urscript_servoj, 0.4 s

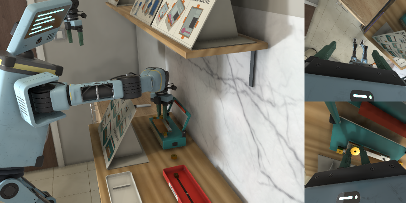R joints 115 33 -104 61 -82 80 -161, 629 -295 95, -1 1 -100, 14 -99 -1, 26. L joints 148 35 -85 87 -61 115 -120, 451 192 455, 0 0 -100, 0 -100 0, 110. Torso joints 439. Base. Camera -401 -1426 799, 60 70 -38, 74 -67 -5
servoj([2.0000, 0.5774, -1.8107, 1.0696, -1.4289, 1.3901, -2.8058]) # right
rq_move(195) # right
servoj([2.5757, 0.6025, -1.4874, 1.5138, -1.0585, 1.9991, -2.0948]) # left
rq_move(0) # left
set_torso([0.439])
set_base([0.000, 0.000, 0.0000])

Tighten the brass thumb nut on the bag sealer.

servoj([2.0008, 0.5778, -1.8119, 1.0707, -1.4281, 1.3889, -2.7243]) # right
rq_move(254) # right
set_base([0.000, 0.000, -0.0001])
